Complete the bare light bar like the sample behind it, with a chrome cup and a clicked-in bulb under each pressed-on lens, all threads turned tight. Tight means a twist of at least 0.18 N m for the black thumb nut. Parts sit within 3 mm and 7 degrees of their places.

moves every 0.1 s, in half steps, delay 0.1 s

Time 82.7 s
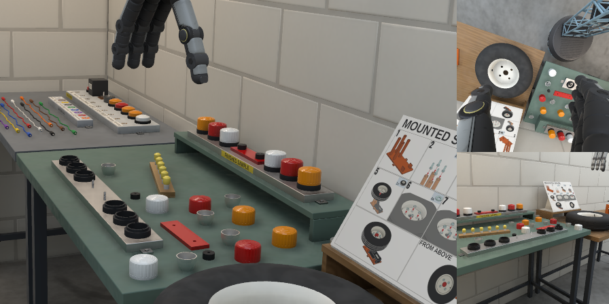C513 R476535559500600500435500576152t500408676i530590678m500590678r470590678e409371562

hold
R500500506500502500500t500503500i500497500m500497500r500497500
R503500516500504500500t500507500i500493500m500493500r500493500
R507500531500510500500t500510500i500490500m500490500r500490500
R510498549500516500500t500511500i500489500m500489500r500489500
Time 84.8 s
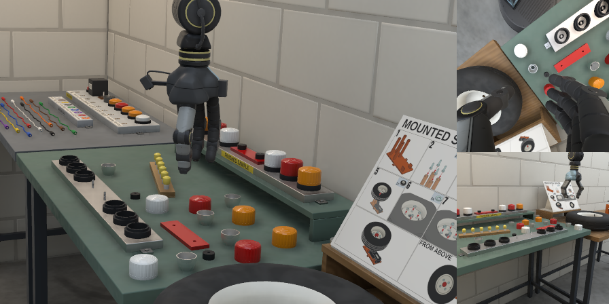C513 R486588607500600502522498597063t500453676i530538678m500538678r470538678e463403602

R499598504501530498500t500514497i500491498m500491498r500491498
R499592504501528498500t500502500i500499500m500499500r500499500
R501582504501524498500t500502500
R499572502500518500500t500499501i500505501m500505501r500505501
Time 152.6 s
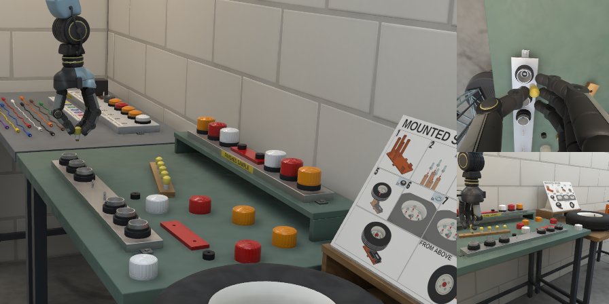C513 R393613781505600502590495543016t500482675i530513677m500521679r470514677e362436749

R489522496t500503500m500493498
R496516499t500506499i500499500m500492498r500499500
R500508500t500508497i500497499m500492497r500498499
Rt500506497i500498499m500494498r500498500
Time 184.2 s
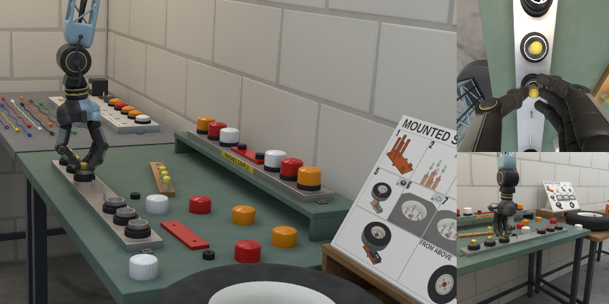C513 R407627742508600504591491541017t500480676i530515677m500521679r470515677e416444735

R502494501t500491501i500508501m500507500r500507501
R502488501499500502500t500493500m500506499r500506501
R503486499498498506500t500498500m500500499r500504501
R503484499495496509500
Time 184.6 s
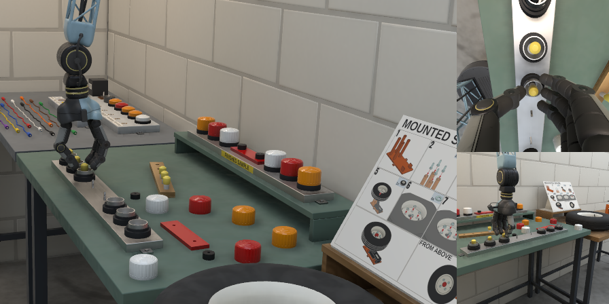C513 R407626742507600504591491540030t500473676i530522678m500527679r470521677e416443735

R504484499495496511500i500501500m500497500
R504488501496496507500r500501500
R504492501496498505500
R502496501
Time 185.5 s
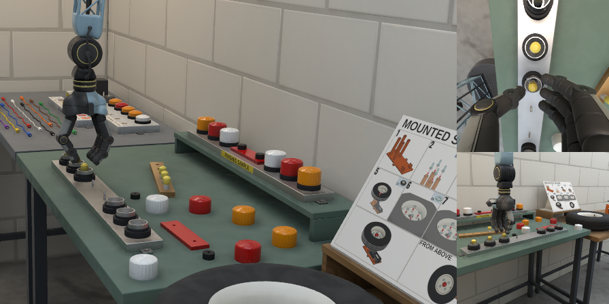C513 R408623742500600500590500543027t500473676i530523678m500524678r470524678e413438736

R501500498500502500500t500505500i500495500m500495500r500496500
R501500498500504500500t500505500i500495500m500495500r500495500
Rt500505500i500495500m500495500
R499504502500498500500t500505500i500495500m500495500r500495500
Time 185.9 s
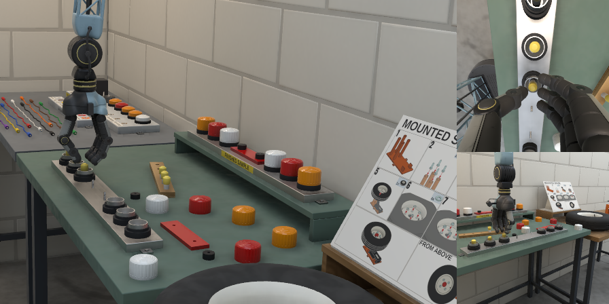C513 R408623742500600500591500541016t500479676i530518678m500518678r470519678e414438736

R499508502500494500500t500505500i500495500m500495500r500495500
R500510500t500505500i500495500m500495500r500495500
R500512500t500505500i500495500m500495500r500495500
R500514500t500505500i500495500m500495500r500495500
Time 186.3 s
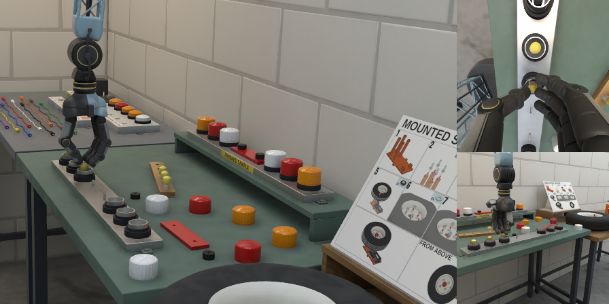C513 R408624742500600500590500543005t500484676i530512678m500513678r470513678e413440736

R500518500t500501500i500496500m500501500r500495500
R499524497t500502499i500499500m500499500r500499500
R499530497t500505498i500499499m500497499r500499499
R500528500
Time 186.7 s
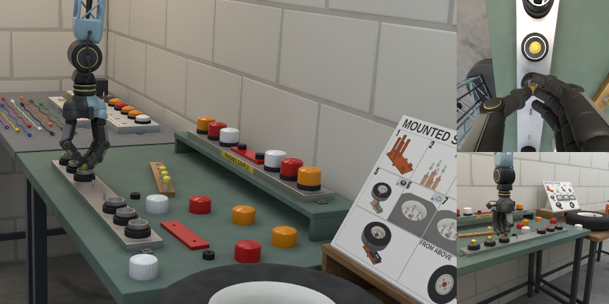C513 R408626742500600500590500543003t500487675i530507678m500512677r470509678e414442736

R500526500
R500518500
R500510500
R500504500
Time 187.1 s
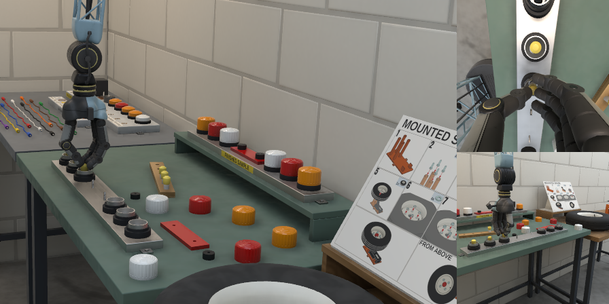C513 R408626742500600500590500543003t500487675i530507677m500513677r470508677e414441736

R500498500
R500498500
hold
Rm500496499
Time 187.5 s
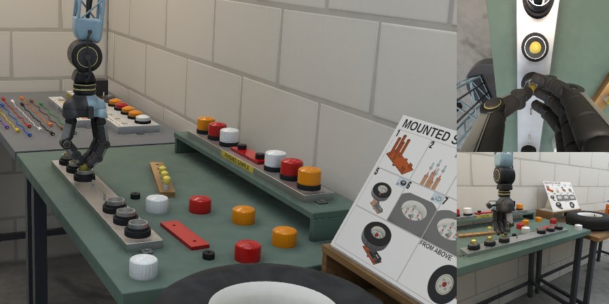C513 R408625742500600500590500543001t500488675i530507677m500512678r470508677e414441736

hold
R500500500t500503499
R500492500t500501500m500499500
R502482501t500499500m500501500
R510470501i500502500r500502500
R524464505t500494501i500508501m500505500r500506501
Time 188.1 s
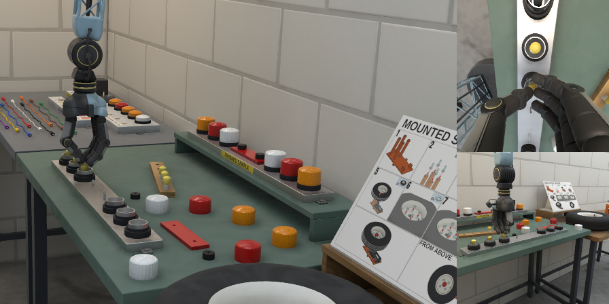C513 R408623742500600500590500543000t500489675i530507677m500512678r470508677e413439736

R550472514501500498500t500491501i500511501m500508500r500510501
R575482521t500488501i500513501m500510500r500512501
R593492525501500496500t500487500i500513500m500512500r500513500
R599496527m500508500
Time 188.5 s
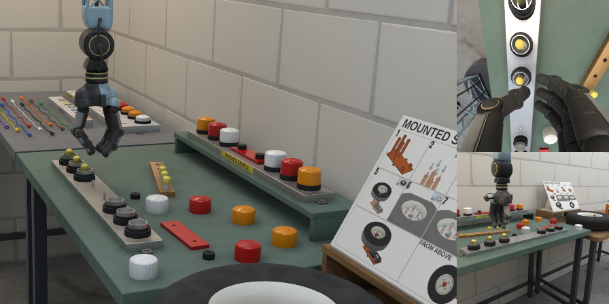C513 R421617746501600501590499543018t500479676i530518678m500520678r470518678e413433734

R599498527503500497500i500506500m500504500
R597500526
R592502522501500496500
R583502522
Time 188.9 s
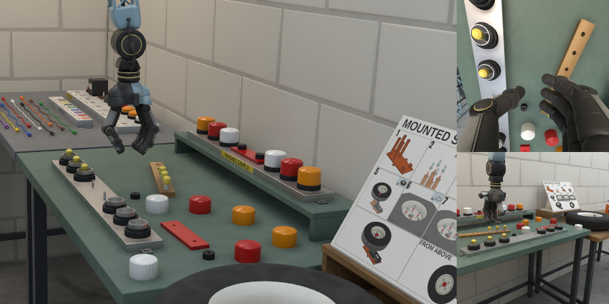C513 R440617751503600502590497543031t500472676i530525678m500526678r470526678e416435733

R569502520
R560506515501500498500
R545512512
R527518508
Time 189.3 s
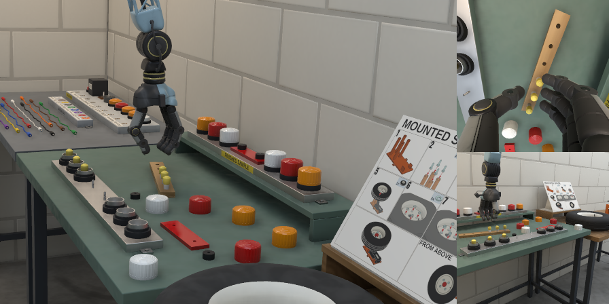C513 R457618756504600502590496543031t500472676i530526678m500526678r470526678e419441733

R510520503
R504516501
hold
hold
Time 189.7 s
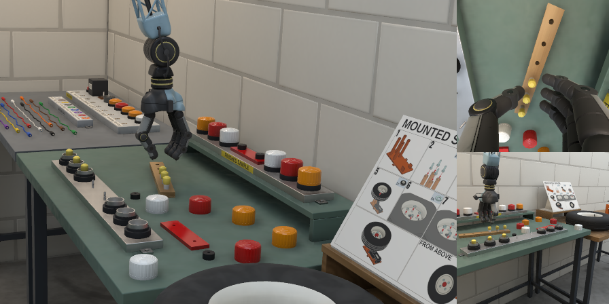C513 R459621757504600502590495543031t500472676i530526678m500526678r470526678e420445733

R498500499
hold
hold
R500508500
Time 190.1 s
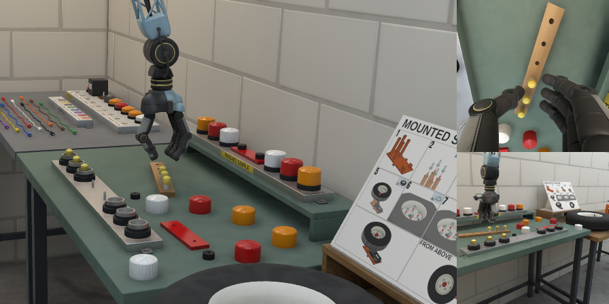C513 R459622757504600502590495543031t500472676i530526678m500526678r470526678e420445733

R499516497
R499528497
R500534500501500498500e501532504
R500532500e498532506
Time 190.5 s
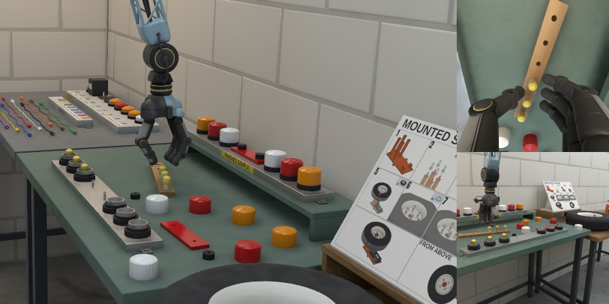C513 R459627757505600502590495543031t500472676i530526678m500526678r470526678e421450734

R500528500e501528503
R502518501e504518499
R501512498e503508499
Re505504497
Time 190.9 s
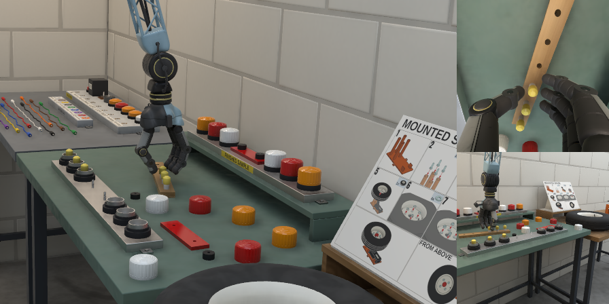C513 R459631757505600502590494543031t500472676i530526678m500526678r470526678e421454734

hold
hold
hold
R500500500t500502500i500498500m500498500r500499500
R500500500500502500500t500505500i500495500m500495500r500496500
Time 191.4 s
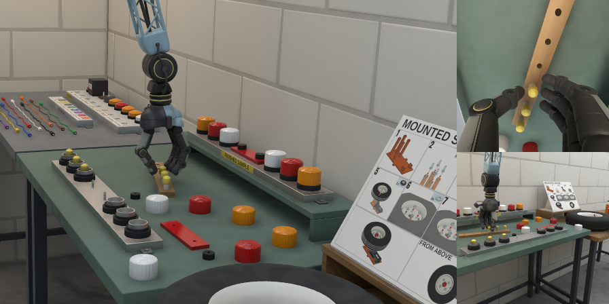C513 R459632757505600502590494543031t500472676i530526678m500526678r470526678e421454734

Rm500495500
R500500500500502500500t500505500i500495500m500495500r500496500
R500500500500504500500t500505500i500495500m500495500r500496500
R500498500t500505500m500495500r500496500
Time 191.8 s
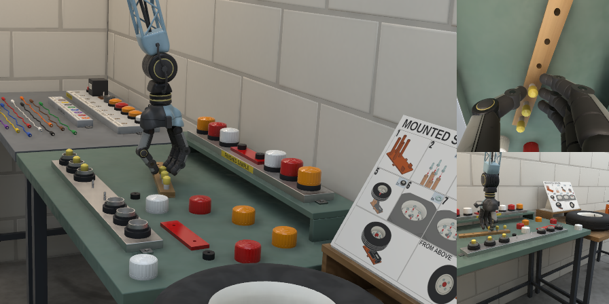C513 R459632757505600502591494542021t500477676i530520678m500521678r470522678e421455734

R500490500i500497500m500497500r500496500
R500480500t500503499m500498499r500499500
R499464496t500507497i500498499m500495498r500499499
R497450491t500510495i500496498m500493497r500497498
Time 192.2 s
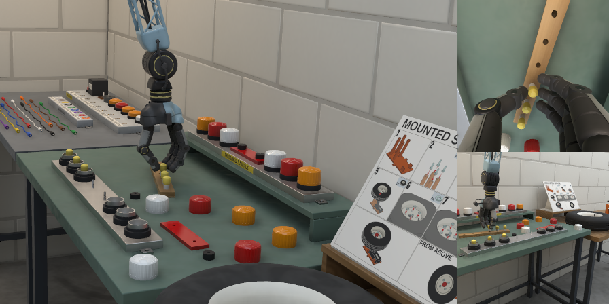C513 R459629757505600502591494541017t500479676i530517678m500519679r470518678e421453734

R492438472t500509496
R486436450t500509497i500496499m500491497r500496499
R483448428m500489497
R477464413499498502500
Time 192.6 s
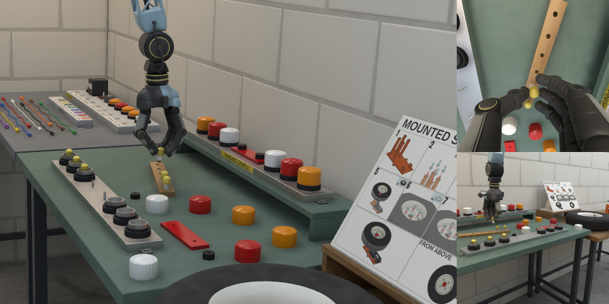C513 R457616749506600503591494541015t500482674i530513676m500520679r470515676e423439730

R473478404
R474488402i500499500m500488496
R473496399
R475500400
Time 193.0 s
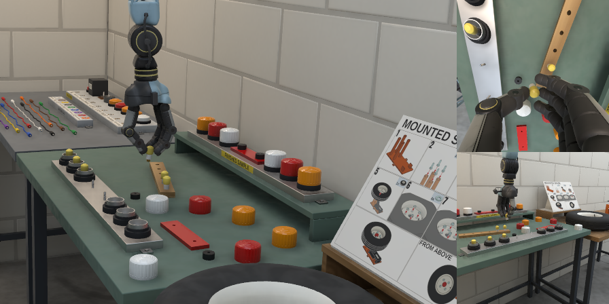C513 R452611728505600503591494542015t500483675i530512676m500521679r470514676e435428717

R473502399500498500500e579500414
R472502401t500506498e576504413
R473502399e566508416
R474502404
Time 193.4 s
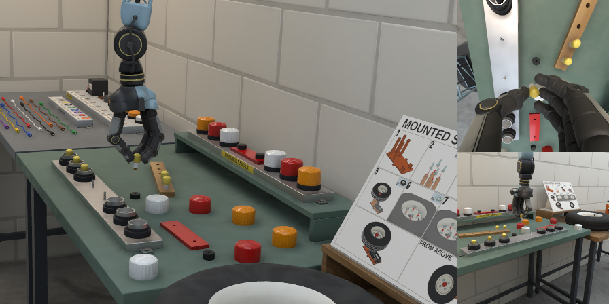C513 R446612706506600503590493543015t500482675i530511676m500520679r470514676e452428700

R474502410t500505498i500501500
R478504418499498502500m500489496
R481506427t500505499r500501501
R484508438
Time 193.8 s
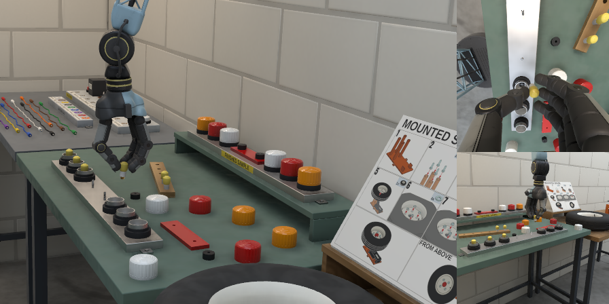C513 R440612685505600503590494544015t500482675i530512676m500520679r470514676e465431680

R488514458t500506498
R493522477
R497522491t500506498m500491497
R501516498t500505499
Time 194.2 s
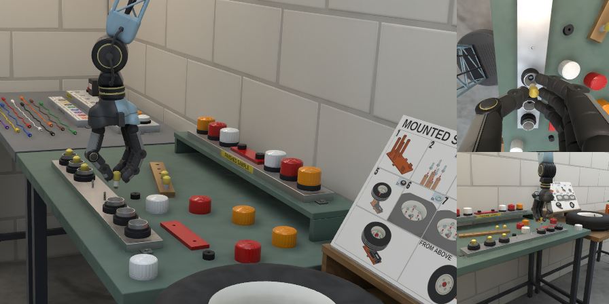C513 R439616679505600503590494544015t500482675i530512676m500520679r470515677e469437675

R500508500t500504499i500501501m500492498
Rr500501500
Rt500503499
Rt500502499i500501500
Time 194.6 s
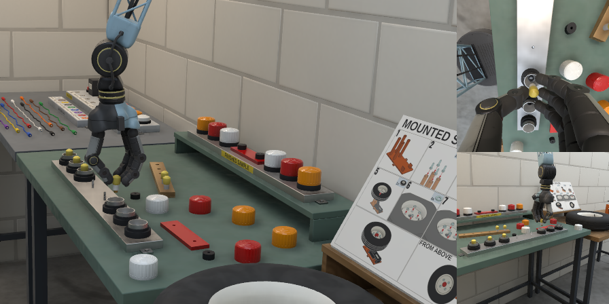C513 R439617679505600503590494544015t500481676i530513677m500520679r470515677e469438675

Rt500501499i500501500m500494498r500502500
R500500500i500502500
Rt500503499i500501500m500494498r500501501
Rt500506498i500499500m500493498r500499500
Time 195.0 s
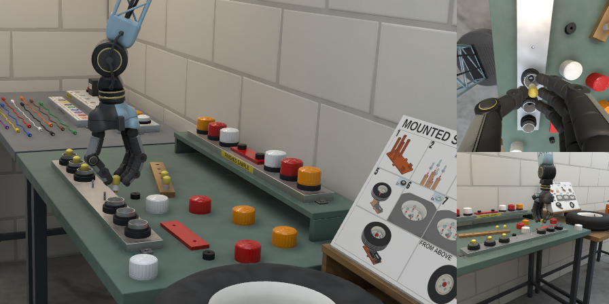C513 R439617679505600503590494544016t500480676i530514677m500519679r470517677e469438675

R500502500t500509497i500497499m500491497r500497499
R498508499503500499500t500511496i500496499r500496499
R497516501503500497500t500509497i500498499r500498499
R496528499t500507498m500491497
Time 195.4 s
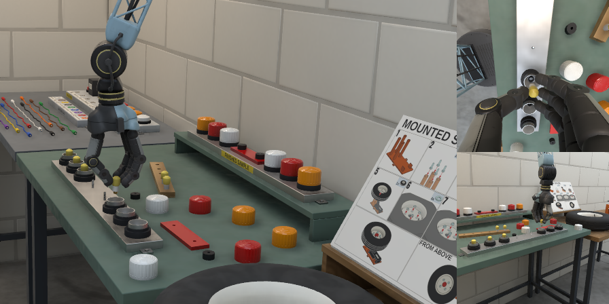C513 R438619679506600504590493544015t500482675i530512676m500519679r470514676e470439674

R498536499503500497500t500505498i500501500m500492497r500501500
R498534499t500503499i500502501r500502501
R498526499m500493498
R500518500t500503499r500502501
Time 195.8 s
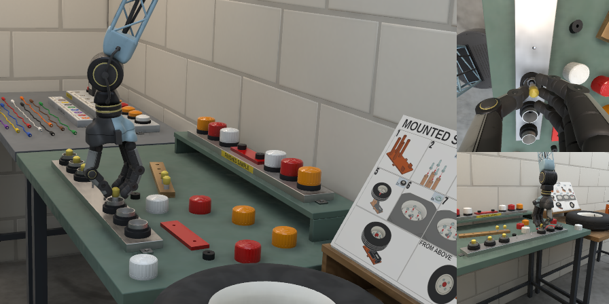C513 R438626679507600505590491543015t500481676i530513677m500520679r470515677e472447673

R500512500t500503499
Ri500501500
hold
hold
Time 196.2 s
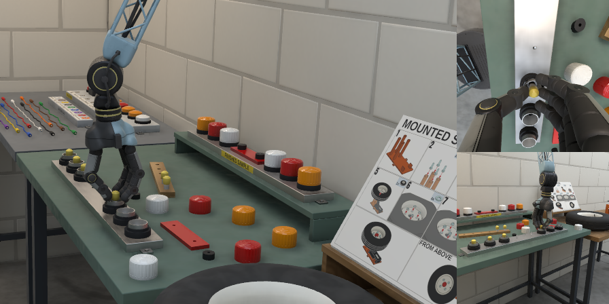C513 R438627679508600505590491544015t500481675i530514677m500520679r470516677e472450673

R500500500
hold
Rm500491497
hold
R500500500
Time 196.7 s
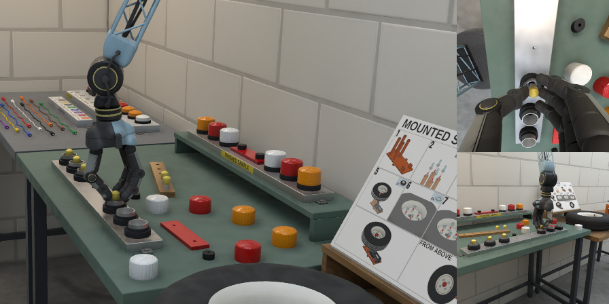C513 R438627679508600505590491543016t500481676i530514677m500520679r470516677e472450673

hold
hold
hold
R500502500500502500500t500503499m500494498
R500506500t500501500m500498500
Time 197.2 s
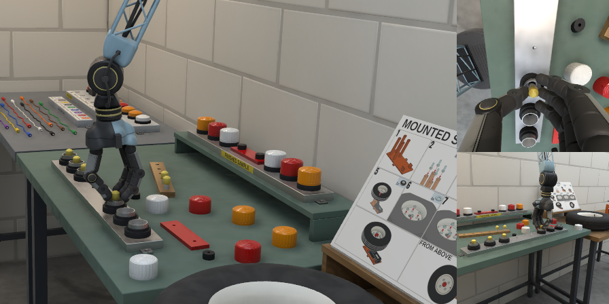C513 R438627679508600505590491543015t500481676i530514677m500519679r470516677e472450673

R498506499500502500500t500499500m500501500
R500504500500504500500i500501500r500501500
Rt500498500i500502500m500501500r500502500
R500504500500502500500t500498500m500501500
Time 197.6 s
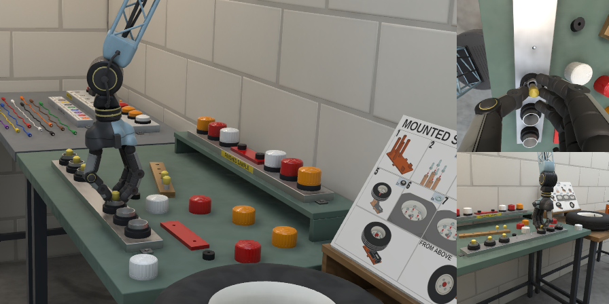C513 R438627679508600505591491541017t500480675i530514677m500521679r470516677e472450673

R500500500t500495500i500504500m500504500r500504500
R500496500t500492501i500507501m500506500r500506501
R500490500499500502500t500492501i500507501m500504500
R499486502496498505500t500496501i500506501m500501500
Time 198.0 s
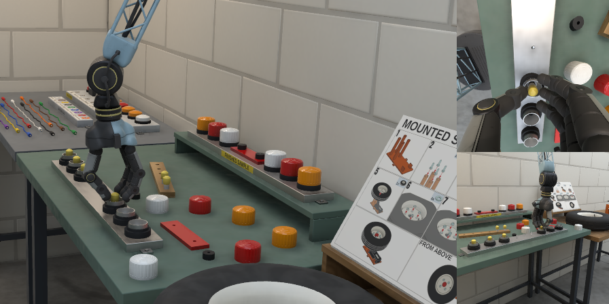C513 R438627679507600505591491540026t500476676i530519677m500525679r470521678e472449673

R501484503495496509500t500499500r500502500
R506484502495496509500
R504486499496498507500
R502492501496498505500
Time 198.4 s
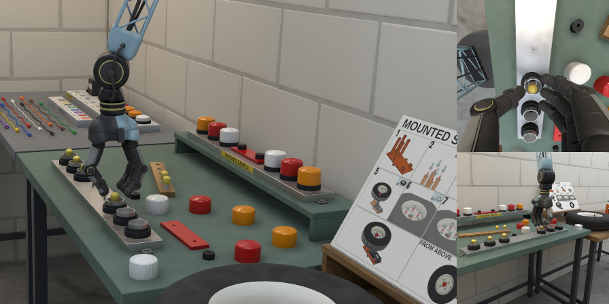C513 R438624679502600502590497543029t500473676i530523678m500525679r470523678e470444676

R501496503
hold
hold
hold
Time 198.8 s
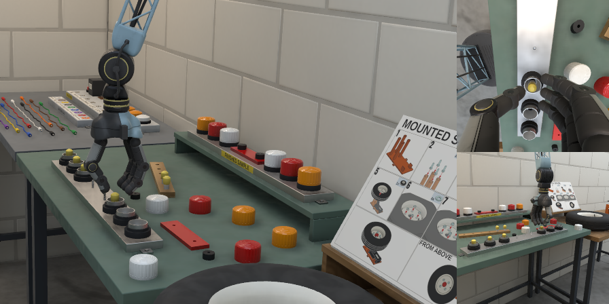C513 R439623680500600500590500543028t500473676i530524678m500525679r470524678e469442678

hold
R498500499500502500500t500502500i500498500m500497499r500499500
Rt500505500i500495500m500494499r500495500
R500500500500502500500t500505500
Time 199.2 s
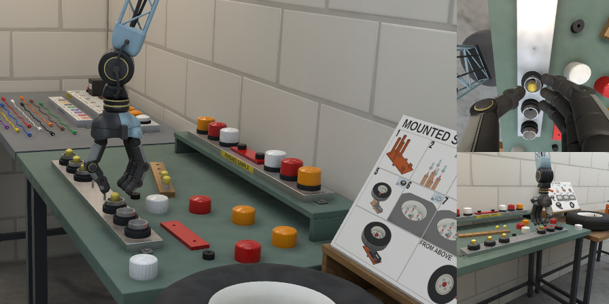C513 R438623679500600500590500543027t500474676i530523678m500524678r470523678e469442678

R500500500500504500500t500505500i500495500m500495500r500495500
Rt500505500i500495500m500496500r500495500
R500500500500502500500t500505500i500495500m500496500r500495500
R500504500500498500500t500505500i500495500m500496500r500495500
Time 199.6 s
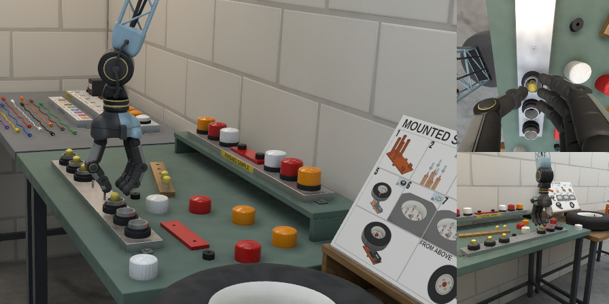C513 R438623679500600500591500541016t500479676i530518678m500518678r470518678e469442678

R500508500500494500500t500505500i500495500m500496500r500495500
R500510500t500505500i500495500m500496500r500495500
R501512498t500505500i500495500m500496500r500495500
R501516498t500505500i500495500m500496500r500495500
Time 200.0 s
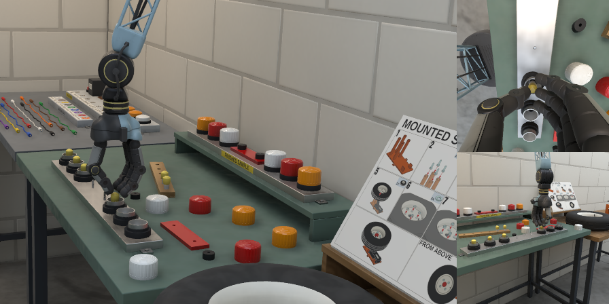C513 R438624679500600500590500543006t500484676i530512678m500514678r470512678e469444678

R500518500t500501500i500499500m500501500r500500499
R500524500t500504498i500499499m500498499r500499499
R502528501
hold
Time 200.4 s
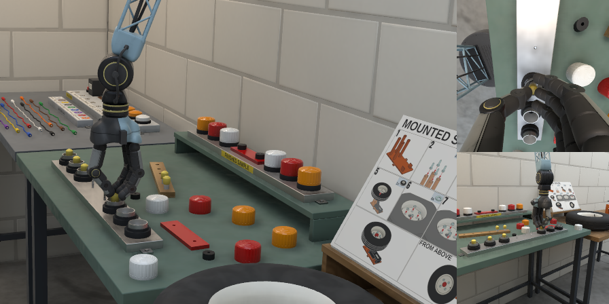C513 R438626679500600500590500543003t500487675i530508678m500514677r470509677e469446678

hold
R502518501
R503510499
R503502499
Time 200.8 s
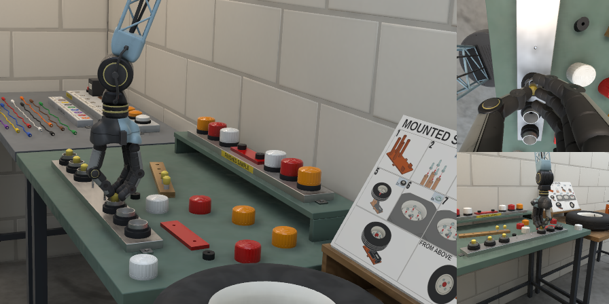C513 R438626679500600500590500543004t500487674i530508677m500514676r470509677e469446679

R502496501
hold
hold
hold
R502490501t500502499m500498500
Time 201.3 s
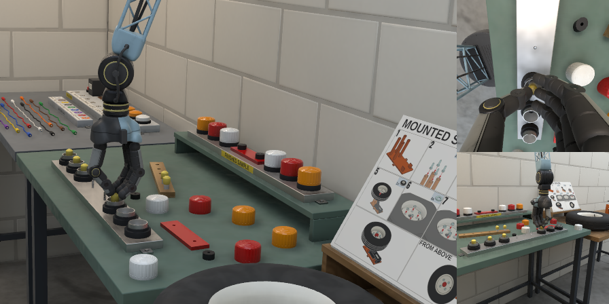C513 R438625679500600500590500543002t500487675i530508677m500513677r470509677e469445679

R502480501t500501500m500499500
R505470512t500498500i500502500m500502500r500502500
R510464528t500493501i500507500m500506500r500507500
R518472556501500498500t500490501i500511501m500510501r500510501
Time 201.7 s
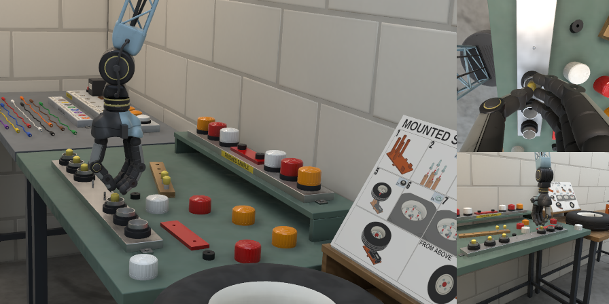C513 R439621680500600501590500543000t500488675i530508677m500512677r470509677e468440679

R527484580t500488501i500513501m500512501r500513501
R535492595501500498500t500488501i500513501m500512501r500512501
R536496599501500498500m500507500
R535498601501500498500i500505500m500503500
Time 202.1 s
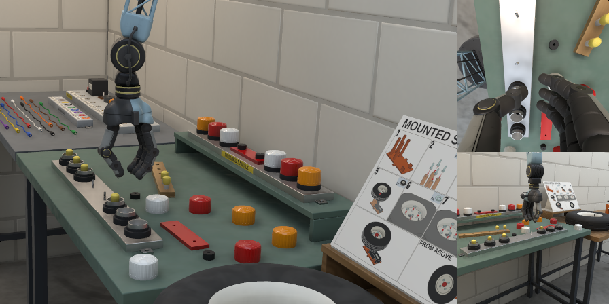C513 R445617696501600501590498543024t500477676i530521678m500524678r470521678e459433692

R535498601501500496500
R535498601m500499500
R536500599501500496500
R535502595
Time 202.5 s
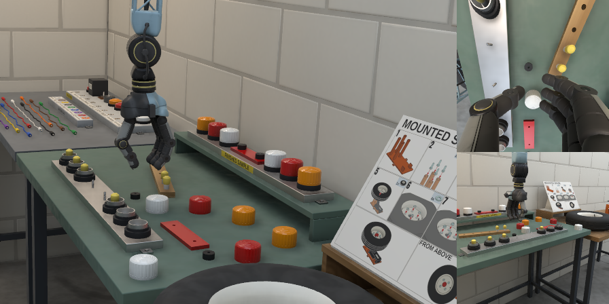C513 R452617718503600502590497543032t500472676i530526678m500527678r470526678e446432709

R531502587
R527502573501498498500
R523506562
R517512545
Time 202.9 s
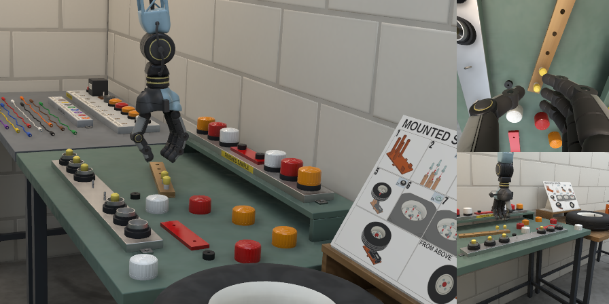C513 R460617739504600502590496543031t500472676i530526678m500526678r470526678e431437724

R512518529
R504518514501500498500
R503514503
R501508498
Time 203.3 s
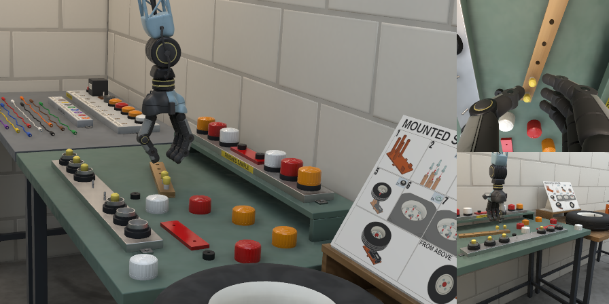C513 R462620745504600502590495543031t500472676i530526678m500526678r470526678e429441727

hold
R500500500
hold
hold
R500508500
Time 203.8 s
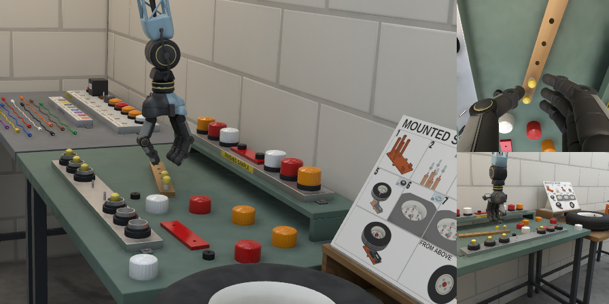C513 R462621745505600502590495543031t500472676i530526678m500526678r470526678e429442727

R501518498
R501528498502500501500
R502534501
R500534500
